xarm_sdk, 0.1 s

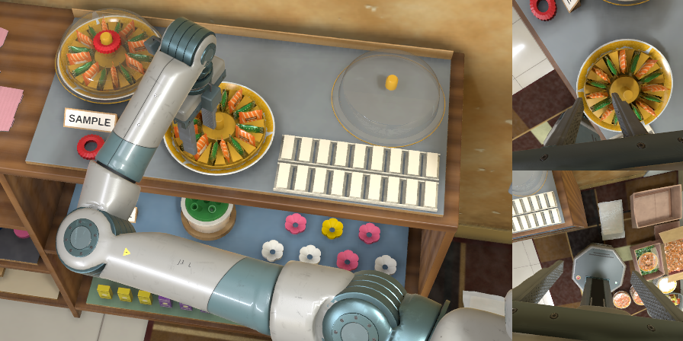R 356 65 1145, 0 0 -100, 0 -100 0, 128. L 336 672 920, 0 0 -100, 100 -4 0, 54. Base. Camera -352 167 2213, 44 25 -86, 47 -88 -1
right.set_servo_cartesian([356.3, 64.5, 1144.9, 179.9, 0.1, 0.0])
right.set_gripper_position(850)
left.set_servo_cartesian([335.5, 671.7, 920.1, 179.8, -0.1, 87.7])
left.set_gripper_position(357)
base.move(0.0, 0.0, 0.0)

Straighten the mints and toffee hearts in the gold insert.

right.set_servo_cartesian([356.5, 64.7, 1144.9, 179.9, 0.2, 0.0])
left.set_servo_cartesian([335.4, 674.2, 905.2, 180.2, 3.8, 87.7])
